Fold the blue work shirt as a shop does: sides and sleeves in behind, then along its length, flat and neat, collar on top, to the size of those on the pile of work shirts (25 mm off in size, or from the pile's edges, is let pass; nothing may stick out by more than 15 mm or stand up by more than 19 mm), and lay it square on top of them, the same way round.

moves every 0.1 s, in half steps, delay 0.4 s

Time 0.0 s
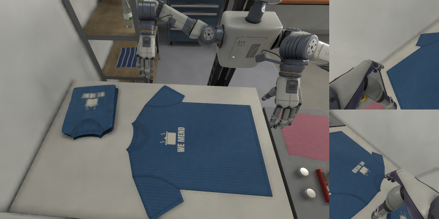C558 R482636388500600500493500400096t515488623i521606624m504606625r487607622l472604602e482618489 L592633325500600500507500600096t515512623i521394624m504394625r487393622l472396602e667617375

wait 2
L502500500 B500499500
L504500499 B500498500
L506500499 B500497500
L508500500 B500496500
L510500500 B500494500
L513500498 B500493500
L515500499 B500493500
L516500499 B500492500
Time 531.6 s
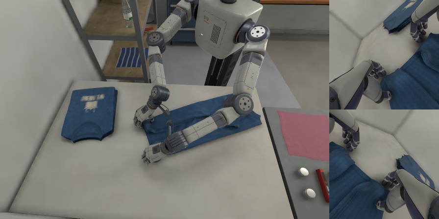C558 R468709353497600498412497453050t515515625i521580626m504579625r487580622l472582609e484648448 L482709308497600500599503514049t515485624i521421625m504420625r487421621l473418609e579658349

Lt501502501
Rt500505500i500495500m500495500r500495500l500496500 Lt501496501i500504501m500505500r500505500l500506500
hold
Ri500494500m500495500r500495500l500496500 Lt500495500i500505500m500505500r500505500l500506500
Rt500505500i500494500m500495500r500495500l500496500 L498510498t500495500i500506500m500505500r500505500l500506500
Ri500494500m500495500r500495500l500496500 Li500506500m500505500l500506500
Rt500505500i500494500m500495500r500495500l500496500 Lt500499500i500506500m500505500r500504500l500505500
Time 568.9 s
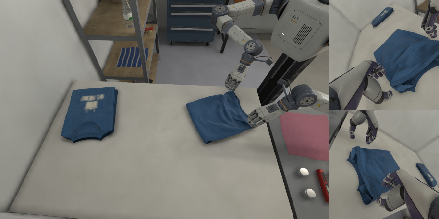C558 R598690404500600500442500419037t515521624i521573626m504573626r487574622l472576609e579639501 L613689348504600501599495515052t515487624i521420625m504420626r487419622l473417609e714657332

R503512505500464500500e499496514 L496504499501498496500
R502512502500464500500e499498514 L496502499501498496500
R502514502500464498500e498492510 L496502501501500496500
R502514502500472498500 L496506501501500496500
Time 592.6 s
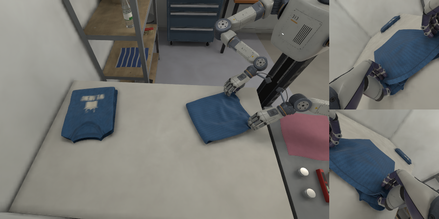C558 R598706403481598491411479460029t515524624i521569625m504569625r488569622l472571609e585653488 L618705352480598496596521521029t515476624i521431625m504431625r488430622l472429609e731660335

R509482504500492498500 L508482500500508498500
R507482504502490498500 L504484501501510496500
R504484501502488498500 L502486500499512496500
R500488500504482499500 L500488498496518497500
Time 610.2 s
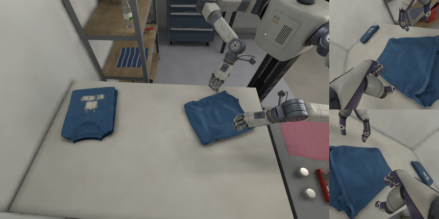C558 R574686402500600500436500423056t515511624i521583625m504583625r487583622l472586610e554615493 L595686338500600500597500476058t547472623i522395622m504403627r487409622l471412609e698649332

Lt497499501i501500500m500510509r499497497l499497497
Lt496509511i502508507m500554523r501519512l500508507
Lt487515517i502522518m501598497r504575515l506542516
Lt478518515i502526518m501591454r507599477l514576495
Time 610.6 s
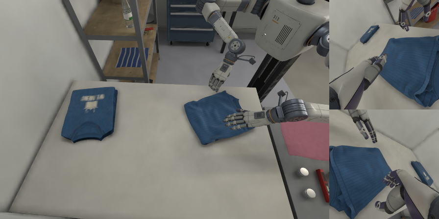C558 R574686402500600500436500423056t515511624i521583625m504583625r487583622l472586610e554615493 L595686338500600500597500476029t561399575i526360600m504349604r483361603l461380589e698649332

Lt478514511m501550442r506572443l516568459
Lt485506501i500511505r503526447l518531455
Lt494503499m500501490l505505474
Lt498502500m500499494l500500492
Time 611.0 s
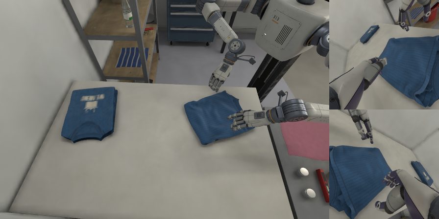C558 R574686402500600500436500423056t515511624i521583625m504583625r487583622l472586610e554615493 L595686338500600500597500476000t547414592i529379616m505450603r487437613l460432604e698649332

Lt500502502r500500498
Rt516508501i501510500m500505501r500501500 Lt500502501l500500498
Rt541528494i502529495m500519503r499511500l499503499 Ll500500498
Rt552551479i504549481m500541497r498532496l496512496 Lt500500499
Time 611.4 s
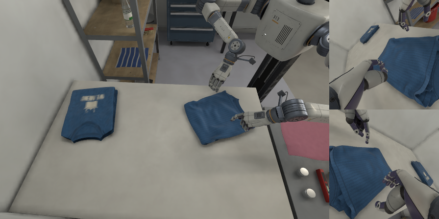C558 R574686402500600500436500423056t515511624i521583625m504583625r487583622l472586610e554615493 L595686338500600500597500476000t533420594i529390621m505461568r490463560l478463559e698649332

Rt536566462i504545475m500553484r496550484l491527486 Lr500499500
Rt496568455i503524483m500543479r497543480l491528482 Ll500500499
Rt484543469i502509492r498521486l493522482
Rt488516490i501505494m500507494r499509491l497507494
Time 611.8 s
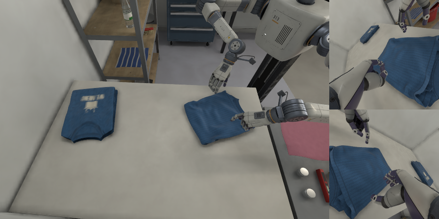C558 R574686402500600500436500423057t546528623i523604623m504597628r487591622l472588609e554615493 L595686338500600500597500476000t533422595i529390621m506460564r490463559l478463556e698649332

Rt496500502i501500500m500495505r499503497l499503497
Rt496491511i502490509m500453521r501481512l500491507
Rt488486515i502476519m501406500r504425515l506455516
Rt479482514i501473518m501406453r507400477l515423493
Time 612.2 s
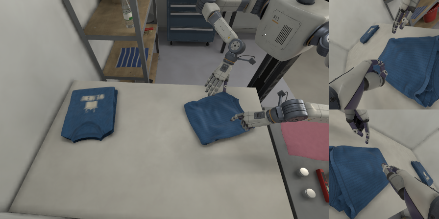C558 R574686402500600500436500423027t559602575i527641600m504648607r483639603l461620589e554615493 L595686338500600500597500476000t533422595i529390621m506460564r490462559l478463555e698649332

Rt480487508m501447441r506428443l515433462
Rt487492503i500491504r503474447l516470454
Rt494497501l505496472
Rt499497500m500501494r500501494l499500490
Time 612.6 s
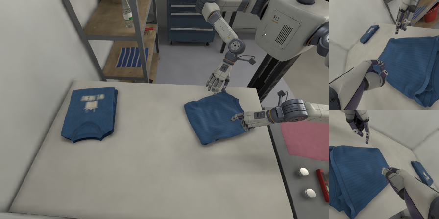C558 R574686402500600500436500423000t550590590i529624614m505569620r485586620l463587605e554615493 L595686338500600500597500476000t533422595i529390621m506460564r490462559l478463555e698649332

R502500502t500498501r500500498l500500496 L502500502
R509500508500498500500t500498500r500501499 L506500511502502500500
R517502516498496498500 L512500523502504498500
R522502523497494495500 L516502530502504498500
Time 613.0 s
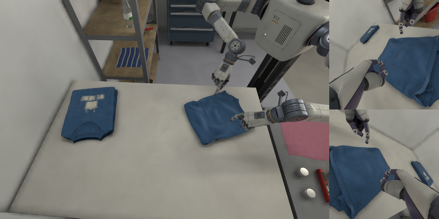C558 R574686402500600500436500423000t532580595i529611621m506540568r490537560l478537557e554615493 L595686338500600500597500476000t533422595i529390621m506460564r490462559l478463555e698649332

R525502526497492495500 L518502534504506499500
R527502528499492496500 L519502538507508497500
R531506531499492496500 L522504541507508497500
R534508533497490495500 L525506546507510497500
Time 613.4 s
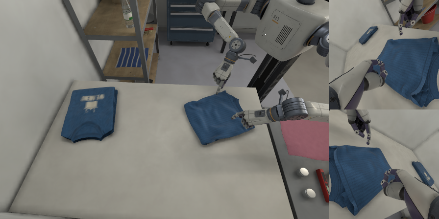C558 R577686404502600499438500422000t532578594i529611621m506541564r490538559l478537555e553616495 L597686342501600501597500474000t533422595i529390621m506460564r490462559l478463555e699649332

R536510536495488493500e498508528 L526506552507510497500
R540514535496488491500 L525508556507512497500
R538518532496488491500 L525510556509514496500
R537522530496486491500 L525514556509514496500
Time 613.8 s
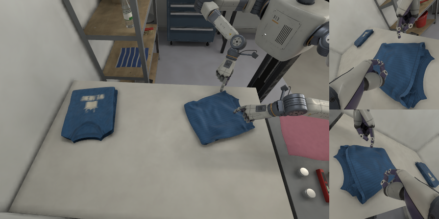C558 R583687410505600497443501418000t532578594i529611621m506541564r490538559l478537555e552617500 L601687350502600505595499469000t533422595i529390621m506460564r490462559l478463555e703649332

R536522526495484493500 L523516556509514496500
R533524519495486493500 L520518553509514496500
R528526514496486491500 L517518548509512496500
R523526507495488493500 L514520544509512496500
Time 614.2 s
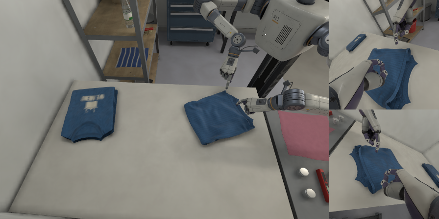C558 R592690417511599495451501413000t532578594i529611621m506541564r490538559l478537555e551620507 L607689363505599510591499460000t533422595i529390621m506460564r490462559l478463555e705649333

R520526502497492495500e500520500 L510520539507510497500
R516528499e500520490 L508522532504506499500e496506501
R515530499e500524490 L507526528
R513530498 L505528524
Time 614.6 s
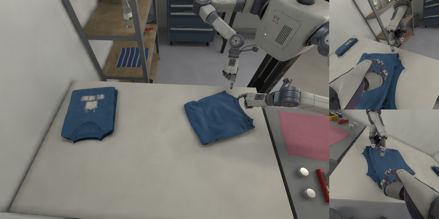C558 R599696421518598492461500408000t532578594i529611621m506541564r490538559l478537555e551628512 L612693375510598516586500450000t533422595i529390621m506460564r490462559l478463555e706651333

R510530500 L504528521
R506526499 L503526515
R504522499 L502524513
R504512499 L500514508
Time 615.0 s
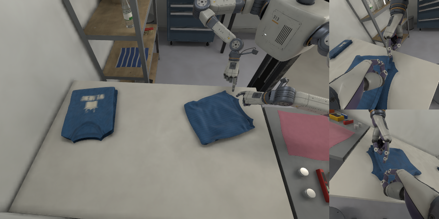C558 R602702421519598492463500407000t532578594i529610621m506541564r490538559l478537555e551631511 L613698381511598518585500447000t533422595i529390621m506460564r490462559l478463555e705653334

R502504500
hold
hold
R500502500 L500502500
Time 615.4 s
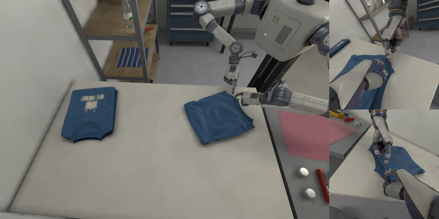C558 R604707421519598492463500407000t532578594i529610621m506541564r490538559l478537555e552637509 L614703385511598518585500447000t533422595i529390621m506460564r490462559l478463555e705655335

R498506498 L500508500
R498510498 L498514502
R500512498 L497516504
R500514500 L497516504
R500514500500500498500 L498516502
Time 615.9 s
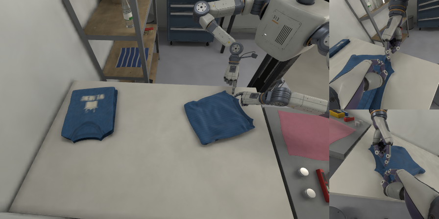C558 R604707421519598492463500407000t532578594i529610621m506541564r490538559l478537555e552637509 L614704385511598518585500447000t533422595i529390621m506460564r490462559l478463555e705655335

R500510498 L498514502
R498506498 L500510502
R500504500 L500504500500502500500
R500502500
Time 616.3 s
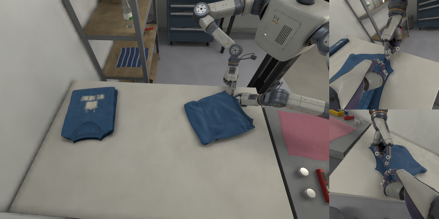C558 R604710421519598492463500407000t532578594i529610621m506541564r490538559l478537555e552639509 L613707385511598518585500447000t533422595i529390621m506460564r490462559l478463555e704657335

hold
L500500500
hold
hold
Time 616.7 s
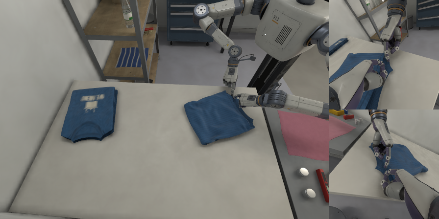C558 R604711421520598493463500407000t532578594i529610621m506541564r490538559l478537555e552640509 L613709385511598518585500447000t533422595i529390621m506460564r490462559l478463555e704658335

R500502500
hold
R500502500
R500502500
hold
R500502500
R500502500
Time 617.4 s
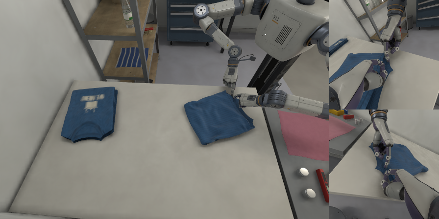C558 R604712420520598492463500407000t532578594i529610621m506541564r490538559l478537555e552641509 L613709385511598518585500447000t533422595i529390621m506460564r490462559l478463555e704658335

R500502500
R500502500
Ri500499500
R500502500
Ri500499501
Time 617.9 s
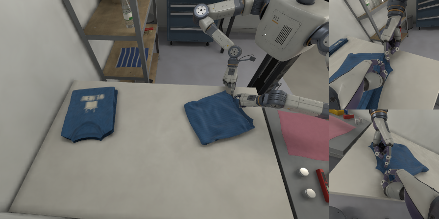C558 R604712420520598492463500407000t532578594i529611621m506541564r490538559l478537555e552641509 L613709385511598518585500447000t533422595i529390621m506460564r490462559l478463555e704658335

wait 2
R500502500500500500500 L500502500
L500506500
L500510500
Ri500498500 L500512500
R500504500 L500510502
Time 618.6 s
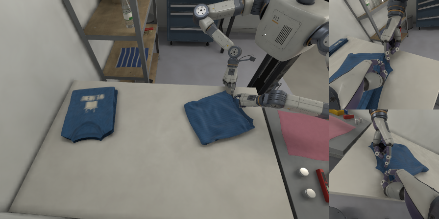C558 R604712420520598492463500407000t532578594i529610621m506541564r490538559l478537555e552641509 L613709385511598518585500447000t533422595i529390621m506460564r490462559l478463555e704658335

L498508502498498500500
L498504500
L500500500500500500500
Ri499498501
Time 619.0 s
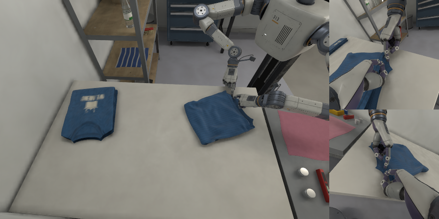C558 R604712420519598492463500407000t532578594i529610621m506541564r490538559l478537555e552642509 L613711385511598518585500447000t533422595i529390621m506460564r490462559l478463555e704659336

Li500500501
hold
L500502500
Ri499498501 Li499501500
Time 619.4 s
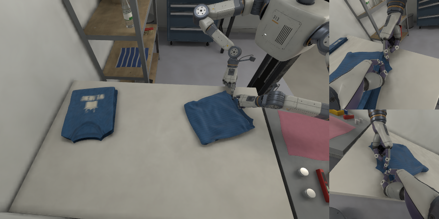C558 R604713420519598492463499407000t532578594i529610621m506541564r490538559l478537555e552642509 L613711386511598517585500447000t533422595i529390621m506460564r490462559l478463555e704659336

L500504500
hold
R500502500
Li500501500
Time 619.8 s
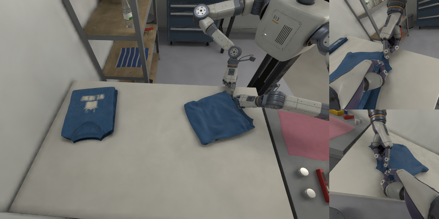C558 R604713420519598491463499407000t532578594i529610621m506541564r490538559l478537555e552642509 L613711386511598517585500447000t533422595i529390622m506460564r490462559l478463555e704659336

Ri499497501
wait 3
Li500502501
hold
hold
L501502496i499502501
L502502492
L502502488
L500502488
L500502488
